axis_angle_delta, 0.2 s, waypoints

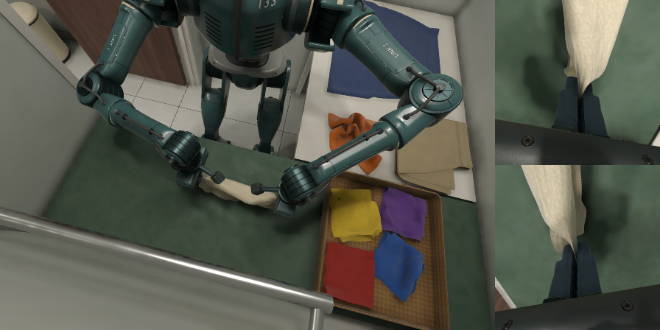R 452 -64 870, 0 0 -100, 99 -13 0, 3. L 481 195 867, -1 1 -100, -99 13 1, 3. Base. Camera 638 89 1530, -36 -2 -93, -17 99 5

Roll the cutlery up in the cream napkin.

right position: -0.3 0.1 -0.2; gripper: 0.4
left position: -0.3 0.0 -0.2; gripper: 0.4
base: 0.0 0.0 0.0
